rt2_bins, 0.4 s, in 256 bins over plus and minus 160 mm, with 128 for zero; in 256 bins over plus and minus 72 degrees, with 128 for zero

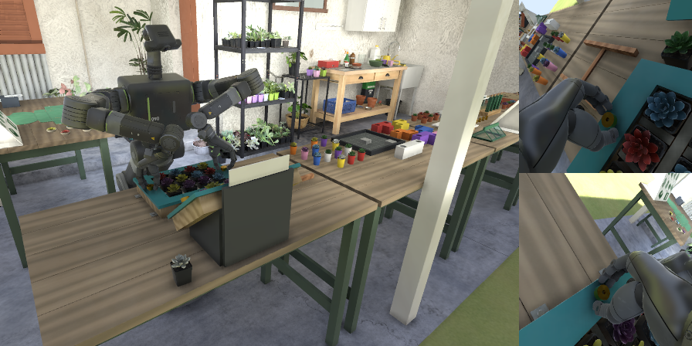R 428 -207 74, 0 0 -100, -87 -50 0, 30, tips 15 25 124, 23 70 126, 6 69 125, -10 41 66, -21 39 60. L 429 106 75, 0 0 -100, -45 -89 0, 30, tips 15 -24 124, 24 -69 125, 7 -69 125, -10 -40 66, -21 -39 60. Base. Camera 1520 -559 627, -72 56 -41, 61 80 3

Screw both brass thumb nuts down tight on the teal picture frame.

0 129 128 128 128 128 128 195 128 131 128 128 123 128 128 124 128 128 128 128 128 128 128 128 128 128 128 128 128 190 128 124 128 128 132 128 128 132 128 128 128 128 128 128 128 128 128 128
